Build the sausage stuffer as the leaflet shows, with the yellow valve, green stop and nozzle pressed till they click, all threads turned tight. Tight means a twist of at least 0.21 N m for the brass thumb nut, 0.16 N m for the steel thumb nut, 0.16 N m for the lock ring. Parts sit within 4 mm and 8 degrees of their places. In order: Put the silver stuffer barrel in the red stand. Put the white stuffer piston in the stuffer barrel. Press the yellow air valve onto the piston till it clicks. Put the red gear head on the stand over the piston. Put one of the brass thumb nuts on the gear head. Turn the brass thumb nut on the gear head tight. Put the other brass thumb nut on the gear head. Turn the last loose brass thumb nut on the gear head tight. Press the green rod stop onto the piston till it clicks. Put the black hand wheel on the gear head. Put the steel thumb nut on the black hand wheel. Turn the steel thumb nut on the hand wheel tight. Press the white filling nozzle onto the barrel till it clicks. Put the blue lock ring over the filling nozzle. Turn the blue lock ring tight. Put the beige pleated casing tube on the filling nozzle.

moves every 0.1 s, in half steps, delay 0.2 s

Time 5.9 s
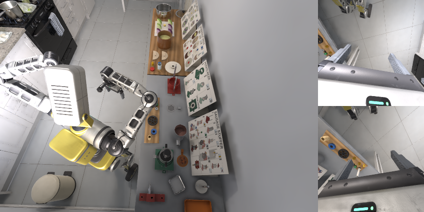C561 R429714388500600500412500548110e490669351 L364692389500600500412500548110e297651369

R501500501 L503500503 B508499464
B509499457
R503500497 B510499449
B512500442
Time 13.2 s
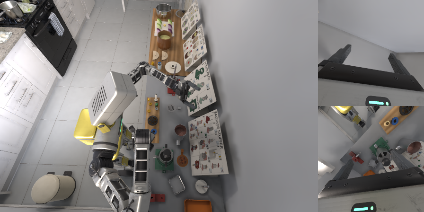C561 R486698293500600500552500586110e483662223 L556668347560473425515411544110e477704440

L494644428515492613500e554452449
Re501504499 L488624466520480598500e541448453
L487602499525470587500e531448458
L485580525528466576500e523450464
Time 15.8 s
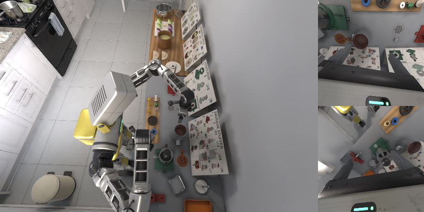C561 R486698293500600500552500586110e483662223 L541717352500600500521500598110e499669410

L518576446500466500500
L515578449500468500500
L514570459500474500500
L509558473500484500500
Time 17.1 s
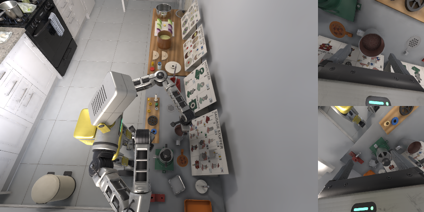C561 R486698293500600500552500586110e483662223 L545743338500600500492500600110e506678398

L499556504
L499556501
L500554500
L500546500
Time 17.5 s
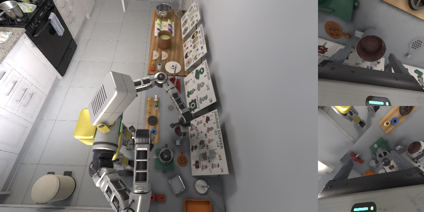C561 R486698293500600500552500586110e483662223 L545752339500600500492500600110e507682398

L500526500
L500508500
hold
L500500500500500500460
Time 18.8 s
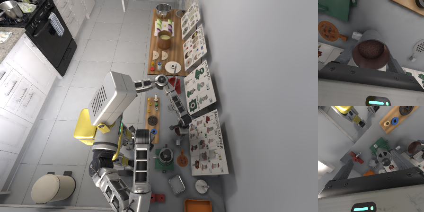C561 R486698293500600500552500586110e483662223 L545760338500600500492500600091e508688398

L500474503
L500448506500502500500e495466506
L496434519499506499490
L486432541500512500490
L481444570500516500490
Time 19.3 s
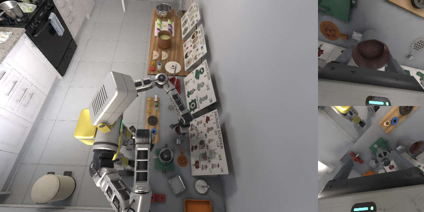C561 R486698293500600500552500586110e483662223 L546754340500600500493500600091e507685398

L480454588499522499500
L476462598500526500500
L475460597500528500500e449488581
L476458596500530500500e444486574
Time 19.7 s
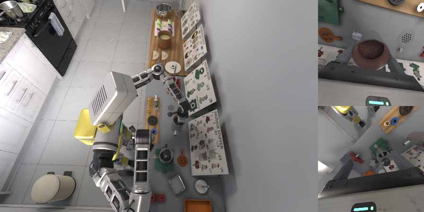C561 R486698293500600500552500586110e483662223 L541744356500600500507500600091e501680412

L476460596500532500500e443490567
L475462597501534499500
L475460597500534500500
L475460597500536500500
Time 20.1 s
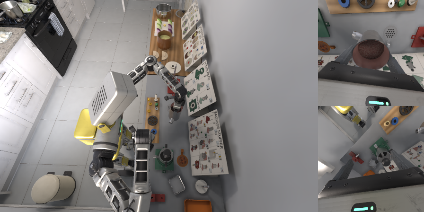C561 R486698293500600500552500586110e483663223 L536737377499600500530500595091e489678429

L476460596500538500500
L476460596500538500500
L476462596500538500500e437508537
L475464597501538499500e440508532
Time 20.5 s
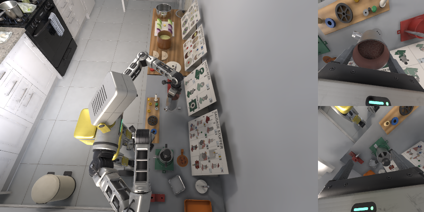C561 R486698293500600500552500586110e483662223 L531730399499600500556500583091e475680441

L475466597500538500500e444516527
L476472598500536500500e448520523
L476478601500536500500e452516518
L475486600500536500500e452514516
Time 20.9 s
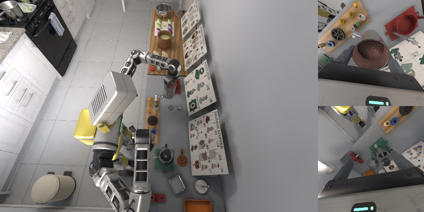C561 R486698293500600500552500586110e483662223 L525724423499600500579501561091e460684449

L475496600500534500500
L476510598500532500500
L477520597500530500500
L487528590501528499500
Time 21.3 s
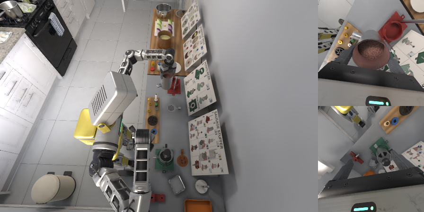C561 R486698293500600500552500586110e483662223 L520723442499600500591501541091e452687452

L504532583501526499500
L534530563500522500500
L562522542500518500500
L584512519501512499500
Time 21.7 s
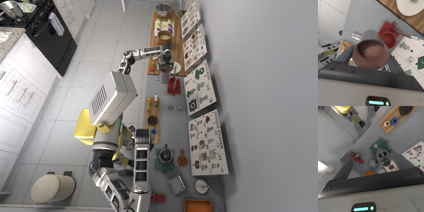C561 R486698293500600500552500586110e483662223 L518731462500600500598500522091e448691453

L589506504503506500500e597476465
L579500495e584478461
L558496494501502499500e564484467
L530494495
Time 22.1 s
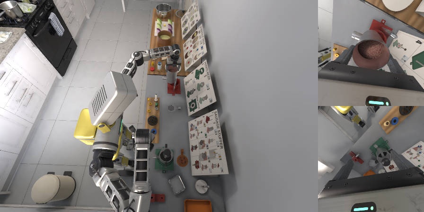C561 R486698293500600500552500586110e483662223 L536736466499600500599501514091e464687448

hold
hold
hold
hold
hold
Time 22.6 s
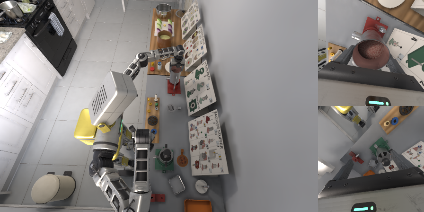C561 R486698293500600500552500586110e483662223 L541736466500600500599500513091e472685444

hold
L500490497
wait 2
L499490499
hold
L499492499
L500496497
L498502496
L498504496500498500500
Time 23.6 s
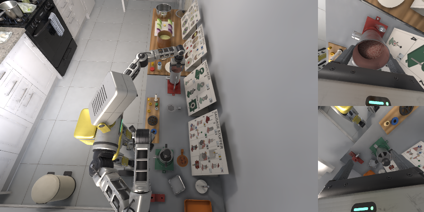C561 R486698293500600500552500586110e483662223 L541736466500600500599500513091e473685443

L500502497
L501502496
L500502497
L499504499
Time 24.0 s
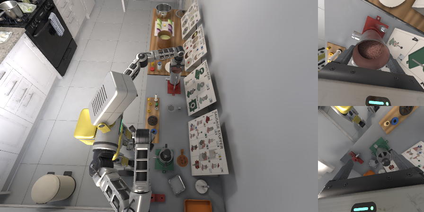C561 R486698293500600500552500586110e483662223 L541738465500600500599500514091e472686444

L499504499
L499502499
L499502499
L499502499
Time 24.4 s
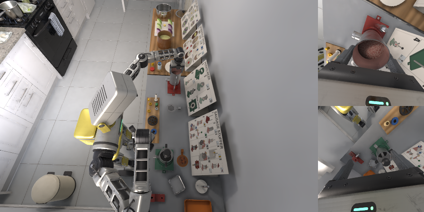C561 R486698293500600500552500586110e483662223 L542741465500600500599500514091e472687444

L500504497
L500502497
L499502499
L499502499
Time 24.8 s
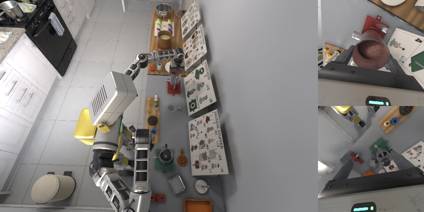C561 R486698293500600500552500586110e483662223 L542744465500600500599500514091e472688444

L499504499
L499502499
L499502499
L499502499
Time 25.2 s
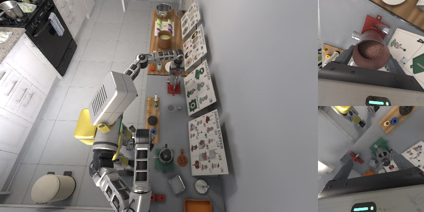C561 R486698293500600500552500586110e483662223 L542746465500600500599500514091e472688444

L499504499
L499504499
L499502499
L499500499
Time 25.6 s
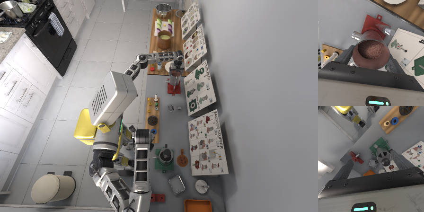C561 R486698293500600500552500586110e483662223 L542748465500600500599500514091e472689444

L499502499
hold
hold
L500494500
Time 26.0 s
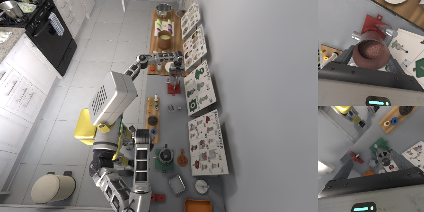C561 R486698293500600500552500586110e483662223 L542750465500600500599500514091e473690444

hold
hold
hold
L499492499
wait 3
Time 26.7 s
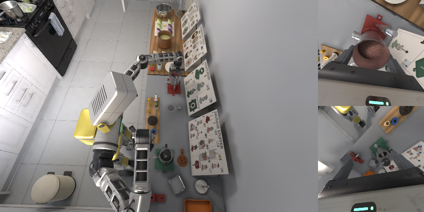C561 R486698293500600500552500586110e483662223 L542750465500600500599500514091e472690444

hold
L500498500500500500519
hold
hold
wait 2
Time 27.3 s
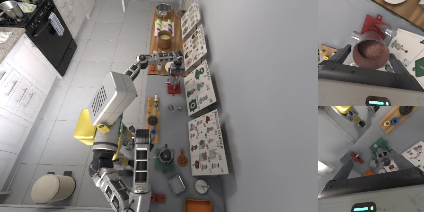C561 R486698293500600500552500586110e483662223 L542749465500600500599500514110e473690444

L499502499
hold
hold
hold
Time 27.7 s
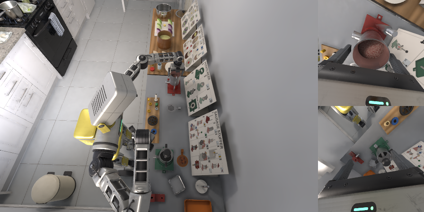C561 R486698293500600500552500586110e483662223 L542750465500600500599500514110e473690444

hold
hold
L500502503
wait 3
L500480497
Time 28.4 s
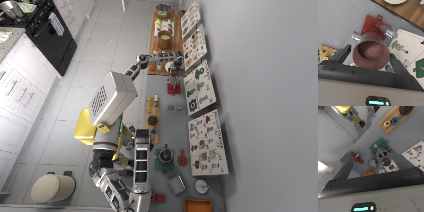C561 R486698293500600500552500586110e483662223 L541750465500600500599500514110e473690444

L500458497
L500430500
L499408501
L500392500
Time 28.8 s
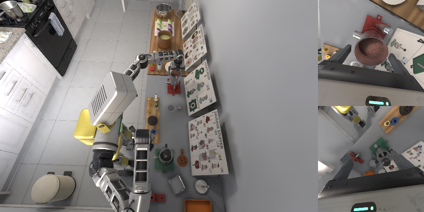C561 R486698293500600500552500586110e483662223 L541744465500600500599500514110e472689444

L500384500
L500390500e523450475
L500404500500498500460
L500426500500498500460
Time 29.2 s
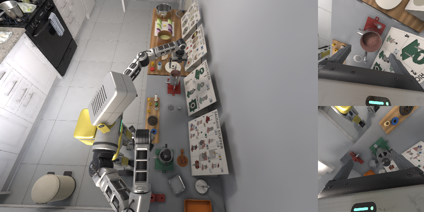C561 R486698293500600500552500586110e483662223 L541720465500600500599500514110e475681442

L500448500501500501460
L500472500501500501469
hold
hold
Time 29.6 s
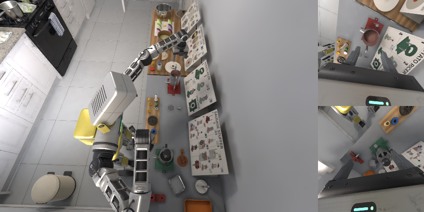C561 R486698293500600500552500586110e483662223 L541705465500600500599500515047e479673436

hold
hold
L500500500
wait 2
B499500497
B495500488
B490500475
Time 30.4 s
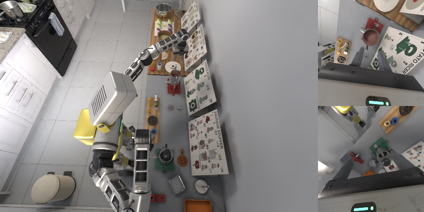C561 R486698293500600500552500586110e483662223 L541705465500600500599500515040e480673435

L500498497 B485500462
R497500497 B481501451
L503500497500502500500 B477502442
L501500499 B474502434
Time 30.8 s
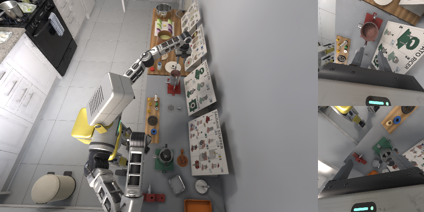C561 R480698289500600500558500582110e472662219 L547705457500600500600500508040e484673431

B472502429
B471502426
B470502425
B471502427
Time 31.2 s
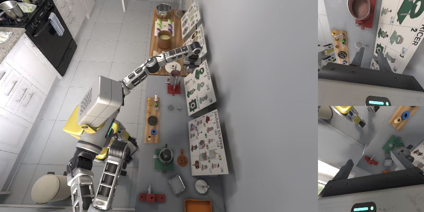C561 R461698279500600500572500569110e439663213 L560705431500600500599500488040e493672418

B473501431
B476501437
B479501445
B482501456
